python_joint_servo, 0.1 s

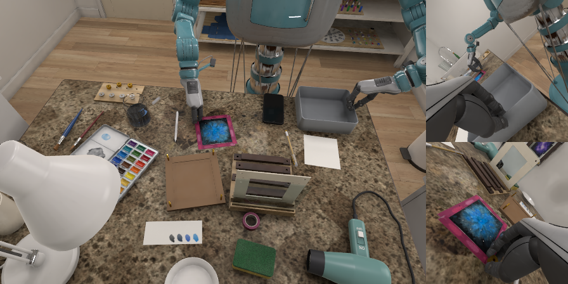R joints 5 23 -13 107 20 -62 -1, 446 -240 15, 2 -5 -100, 95 32 1, 8, tips 15 35 124, 24 56 125, 6 59 125. L joints 3 46 -6 99 92 -79 -81, 345 286 60, 0 -18 -98, -6 98 -18, 0, tips 15 -39 124, 21 -51 126, 5 -52 125. Torso joints 332. Base. Camera 1035 -75 672, -59 -11 -80, -17 98 0
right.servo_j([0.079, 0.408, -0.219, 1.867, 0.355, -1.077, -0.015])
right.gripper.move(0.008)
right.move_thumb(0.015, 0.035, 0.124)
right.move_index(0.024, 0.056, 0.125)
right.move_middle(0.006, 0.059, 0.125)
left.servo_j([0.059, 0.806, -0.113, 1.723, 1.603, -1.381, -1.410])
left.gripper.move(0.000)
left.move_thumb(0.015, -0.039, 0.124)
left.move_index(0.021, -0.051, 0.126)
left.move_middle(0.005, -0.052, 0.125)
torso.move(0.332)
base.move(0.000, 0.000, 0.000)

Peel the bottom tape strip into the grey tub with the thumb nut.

right.servo_j([0.076, 0.398, -0.227, 1.869, 0.341, -1.081, -0.008])
right.gripper.move(0.000)
right.move_thumb(0.017, 0.051, 0.118)
right.move_index(0.022, 0.048, 0.123)
right.move_middle(0.005, 0.051, 0.121)
left.move_thumb(0.018, -0.066, 0.112)
left.move_index(0.019, -0.033, 0.117)
left.move_middle(0.005, -0.043, 0.120)
